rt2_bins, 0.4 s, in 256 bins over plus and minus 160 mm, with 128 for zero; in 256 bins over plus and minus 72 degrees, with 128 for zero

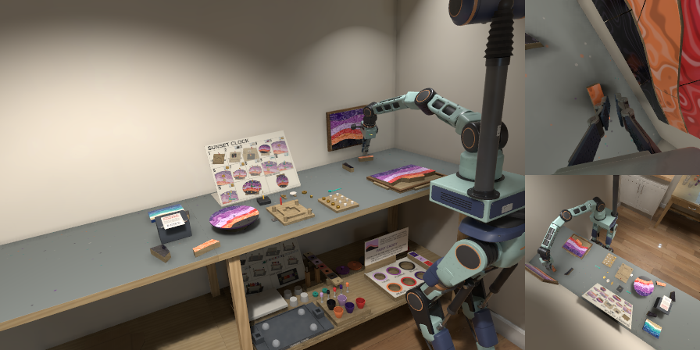R 820 -129 56, 39 -15 -91, 85 -31 42, 14. Base. Camera -758 1149 648, 88 -35 -33, -40 -91 -11

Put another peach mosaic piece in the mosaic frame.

0 127 128 120 128 128 128 228 128 128 128
